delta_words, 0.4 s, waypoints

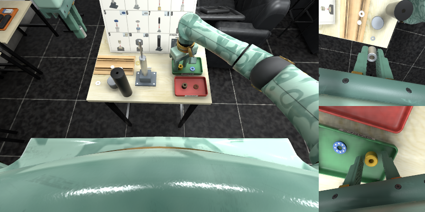R 103 518 413, 0 100 -1, -88 0 -47, 37. L -236 274 348, -1 100 0, -2 0 -100, 17. Base. Head 0 69. Camera 1321, 0 93 36, 100 0 0

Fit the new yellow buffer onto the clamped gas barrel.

R right 1 down 1 away 1 close 18 L right 0 close 5 B500500500
